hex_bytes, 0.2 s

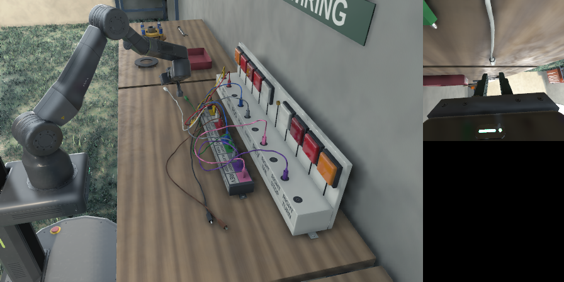R -215 688 1461, -41 58 71, -87 0 -50, 24. Base. Camera 1520, 0 58 82, 100 0 0

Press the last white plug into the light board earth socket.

800800800800800800C6F800800800
